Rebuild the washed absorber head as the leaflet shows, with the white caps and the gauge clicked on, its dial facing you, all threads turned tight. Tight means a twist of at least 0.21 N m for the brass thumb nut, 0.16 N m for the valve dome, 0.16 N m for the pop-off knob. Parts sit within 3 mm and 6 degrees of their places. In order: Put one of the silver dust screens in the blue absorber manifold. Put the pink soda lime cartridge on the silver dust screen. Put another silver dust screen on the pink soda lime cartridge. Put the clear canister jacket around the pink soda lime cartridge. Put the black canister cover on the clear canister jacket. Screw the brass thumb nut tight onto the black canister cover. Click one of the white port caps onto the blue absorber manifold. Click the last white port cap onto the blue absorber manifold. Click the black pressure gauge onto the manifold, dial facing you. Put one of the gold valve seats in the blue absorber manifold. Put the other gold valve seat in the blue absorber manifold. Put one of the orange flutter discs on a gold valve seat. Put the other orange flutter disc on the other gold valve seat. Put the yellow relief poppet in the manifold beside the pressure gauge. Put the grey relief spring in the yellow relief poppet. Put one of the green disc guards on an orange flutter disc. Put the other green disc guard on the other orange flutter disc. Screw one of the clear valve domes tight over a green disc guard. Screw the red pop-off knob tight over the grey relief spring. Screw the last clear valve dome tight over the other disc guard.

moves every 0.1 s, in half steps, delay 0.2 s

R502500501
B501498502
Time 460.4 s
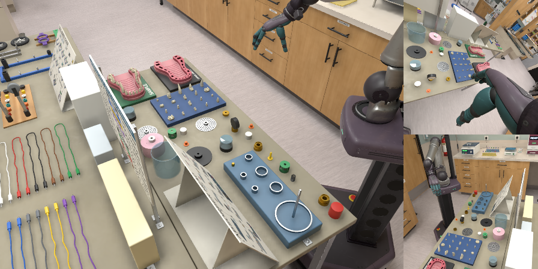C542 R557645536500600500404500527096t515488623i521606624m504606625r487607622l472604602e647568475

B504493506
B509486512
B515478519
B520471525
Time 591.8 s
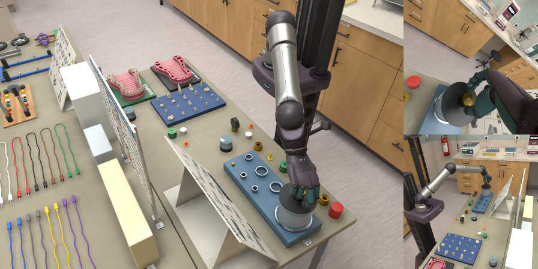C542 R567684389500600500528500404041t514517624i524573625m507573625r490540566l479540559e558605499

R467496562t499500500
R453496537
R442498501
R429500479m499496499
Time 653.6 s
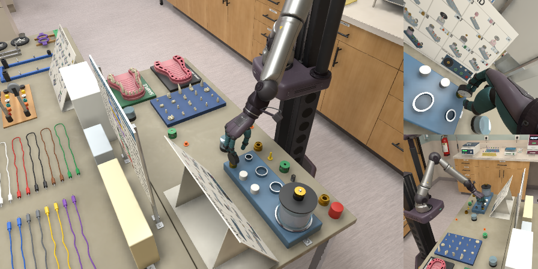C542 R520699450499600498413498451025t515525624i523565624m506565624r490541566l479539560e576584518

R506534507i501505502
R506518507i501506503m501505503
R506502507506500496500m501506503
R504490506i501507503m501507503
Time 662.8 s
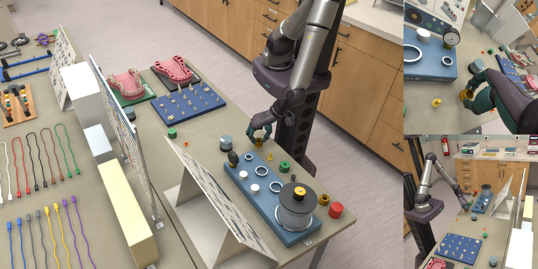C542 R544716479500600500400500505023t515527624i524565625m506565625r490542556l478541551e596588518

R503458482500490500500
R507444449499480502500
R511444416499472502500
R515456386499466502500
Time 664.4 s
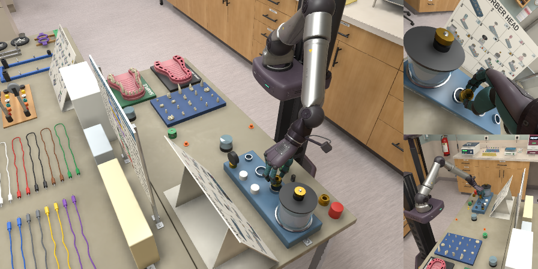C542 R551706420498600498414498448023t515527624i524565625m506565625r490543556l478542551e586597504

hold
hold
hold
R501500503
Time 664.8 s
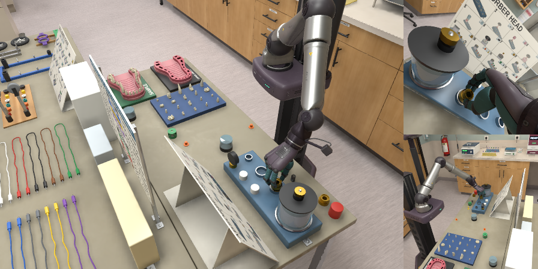C542 R552707419498600498415498448023t515527624i524565625m506565625r490543556l478542551e586598504

hold
R501504503
R499506502
R499508504
R499508502
R501508503
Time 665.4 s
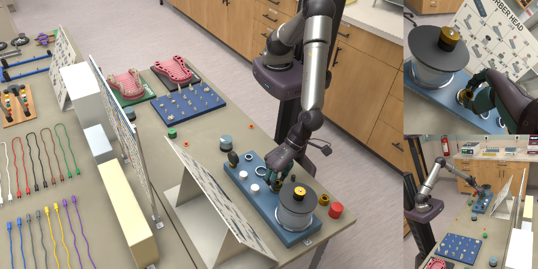C542 R552708419498600498415498448023t515527624i524565625m506565625r490543556l478542551e586599504

R501508503
hold
hold
hold
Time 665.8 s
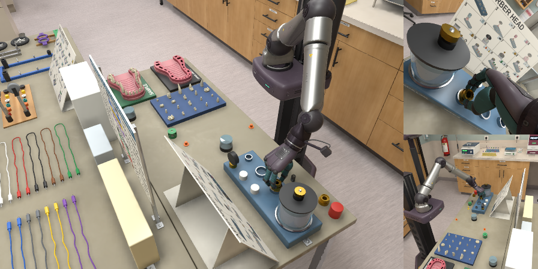C542 R551709419498600498415497448023t515526624i524563625m506564625r490543556l478542551e586599503

R501498503
R501494503
R501488503
R501486503
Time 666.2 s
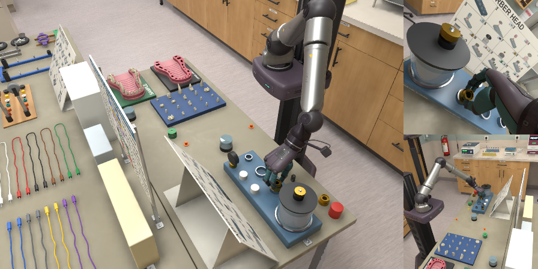C542 R551709419498600498415497448023t515526624i524563625m506564625r490543556l478542551e586599503

R499486502
hold
hold
hold
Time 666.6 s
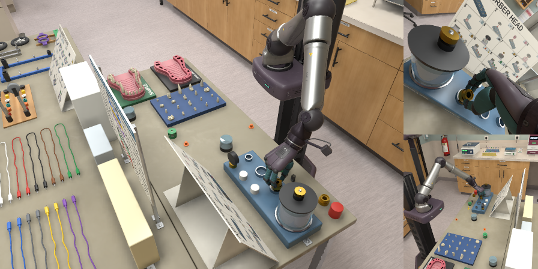C542 R552707419498600498415497448023t515527624i524563625m506565625r490543556l478542551e586598504

R501498498516500504500t502515497
R501500496529500507500
R502502494528500507500
hold
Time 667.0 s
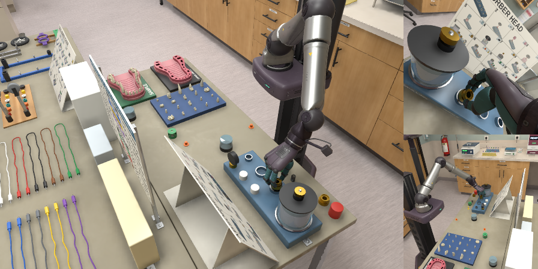C542 R551707419497600504415499448022t515527624i524564625m506565625r490543556l478542551e584599503

R502502501
R501504503502500501500
R501506503
R501506503
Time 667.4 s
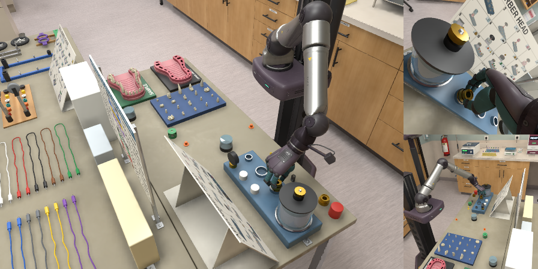C542 R551708419495599512415502448022t515527625i524564625m506565625r490543556l478542551e583601501

R499502502
hold
R497500501
hold
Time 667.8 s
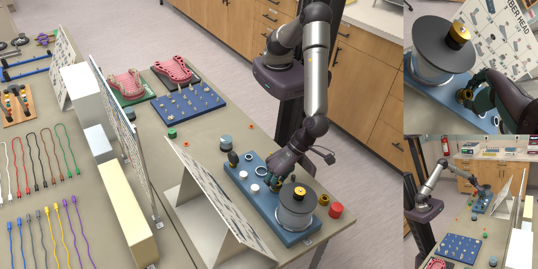C542 R551708419495599512415502448022t515527625i524564625m506565625r490543556l478542551e583602500

R500500500
R502500501
R504500501
hold
R503500503
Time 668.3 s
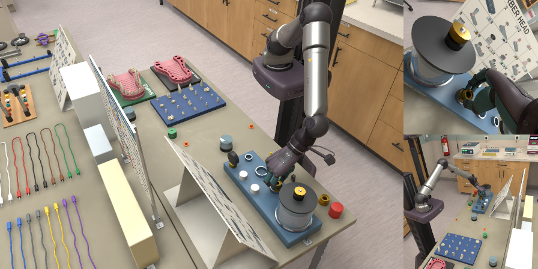C542 R551708419495599512415502448022t515527625i524564625m506564625r490543556l478542551e583602500

R502500505
hold
R500500506
R497500503
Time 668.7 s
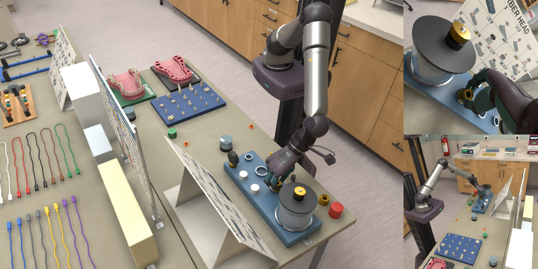C542 R552708419495599512415502448022t515527625i524564625m506564625r490543556l478542551e584602500

hold
hold
R502498501
R502500501
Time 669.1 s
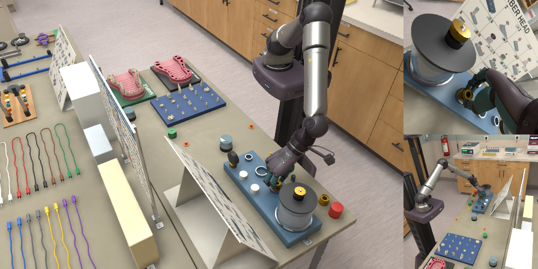C542 R551709419495599512415502448022t515527625i524564625m506565625r490543556l478542551e583602500

R502504501
hold
hold
hold
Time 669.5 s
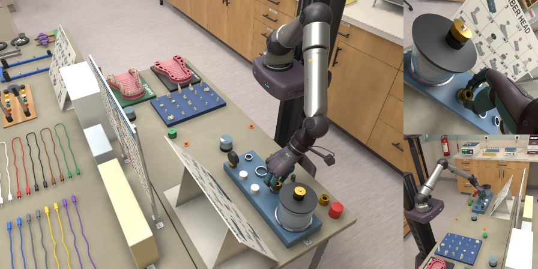C542 R552709419495599512415502448022t515527625i524564625m506565625r490543556l478542551e584602500

hold
R499502502
R499504502
R499506502
R501506503
R501506503
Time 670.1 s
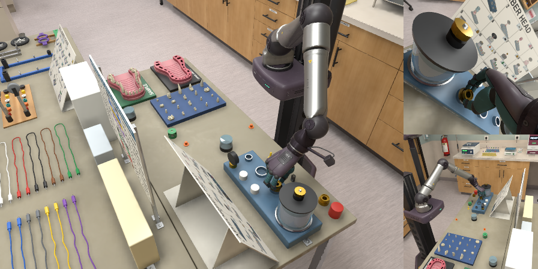C542 R551710419495599512415502448022t515527625i524564625m506565625r490543556l478542551e584603500

R501506503
hold
hold
Rt501512497i499496499m500496499
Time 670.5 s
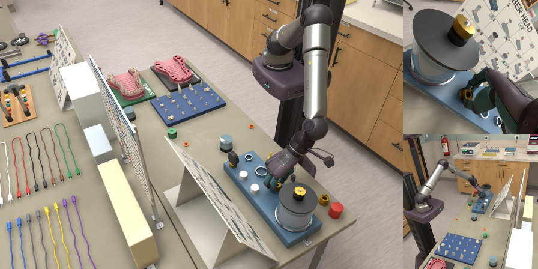C542 R552711419495599512415502448022t515527625i524564625m506565625r490543556l478542551e584603499

Rt500504499i500499499m500499499
R499498502t500499500i500501500m500501500
R499496502t500497500i500503500m500503500
R501478503t500495500i500505501m500505500
R507458505500498500500t500490499i500513500m500511500r500498504l500499504
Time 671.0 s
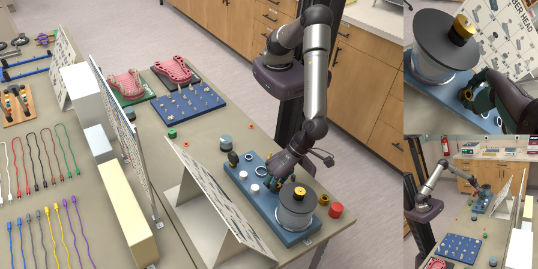C542 R552711419495599512415502448027t515524625i524565625m506566625r490543556l478542551e584603499

R533442515496494499500t500493500i500510500m500509500l500499503
R563442527494490498500r500498506l501498505
R594456535493488497500l500500503
R615474535493486497500t500501500r500500504l500501503
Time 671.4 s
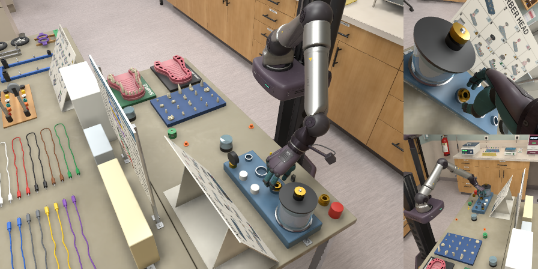C542 R555704420495599510416502445046t515516625i524577625m506577625r490541560l478540554e585598504

R627490516493484495500l500500502
R628498492493484495500r500500502
R620506461493484495500r500500502
R609518442491484494500l501500501
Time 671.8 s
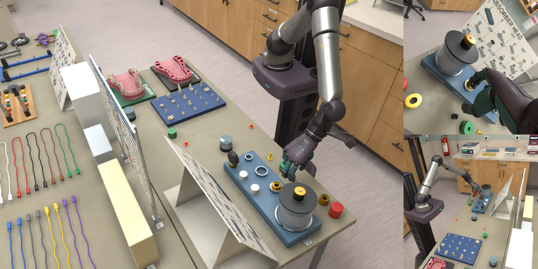C542 R575701423497600506421501439045t515517625i524577625m506577625r490541564l478540558e593594510

R585542441493486495500r500500501e525554458
R562566451493486495500l501500501e521560457
R537574472495490496500l500499501e517554462
R518566486l500499501
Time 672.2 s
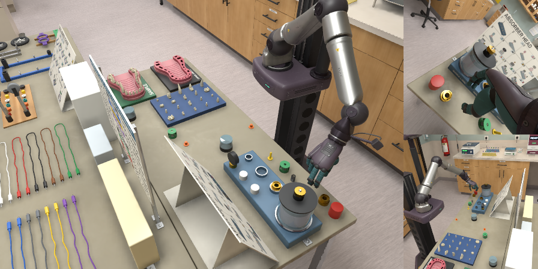C542 R589705415498600502426500433045t515517625i524577625m506577625r490541566l478540559e597601504

R508542497496496499500
hold
hold
hold
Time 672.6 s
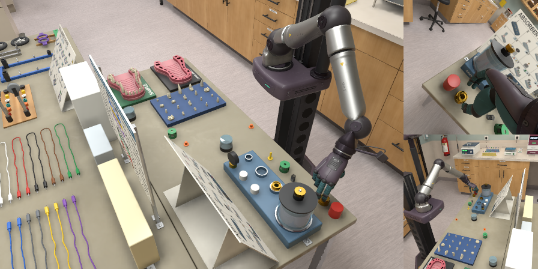C542 R593715412500600501428500430045t515517625i524577625m506577625r490541566l478539560e600607501

hold
R499510502
R499518502
R499528502
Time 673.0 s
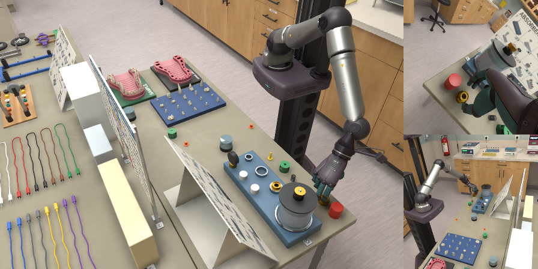C542 R592716412500600500429500430045t515517625i524577625m506577625r490541566l478539560e600607501

R499528502
R499522502
R499510502
hold
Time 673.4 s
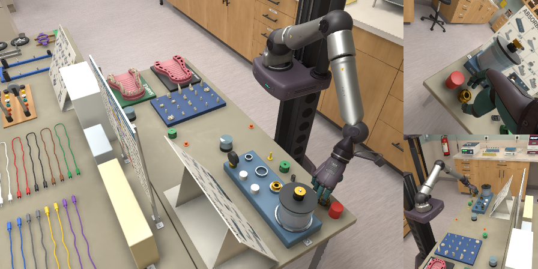C542 R592720412500600500429500430045t515517625i524577625m506577625r490541566l478539560e601609500

hold
R499502502t500505500i500495500m500495500
R499504502501500498500
R499504502t500505500i500495500m500495500
Rt500505500i500495500m500495500
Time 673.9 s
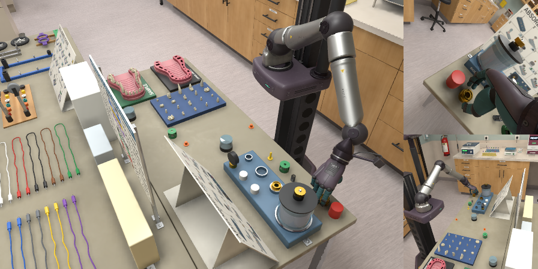C542 R592721412500600500429500430037t515521625i524572625m506573625r490541566l478539560e601610499

Rt500505500i500495500m500495500
Rt500505500i500495500m500495500
Rt500505500i500495500m500495500
Rt500502500i500495500m500495500
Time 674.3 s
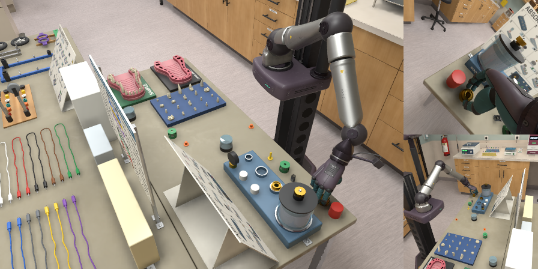C542 R592721412501600500429501430027t515526625i524567625m506567625r490541566l478539560e601610499

Rt500504499i499499500m500499499
Rt501511497i499498499m500497498r500500498l501500498
R499496502t502516495i499495498m500495497r500500497
R499490502i499493498m500494498l501501497
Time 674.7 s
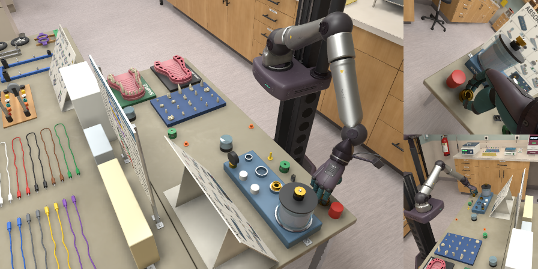C542 R592721412501600500429501430024t515528624i524566626m506566625r490541565l479539559e601610499

R499482502i499492498m499492498r500500497
R499476502t501513497r500500497l501501498
R501472503m500492497r500500497l500500498
R501472503r500500497l500500498
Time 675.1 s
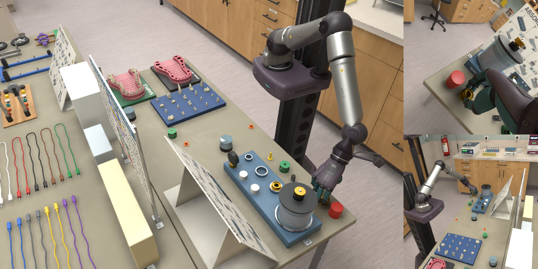C542 R592719412501600500429501430023t515528624i524566625m506565625r490541561l479540556e600609500

R499478502
Rt501515496m500494498r500501497l500501498
hold
hold
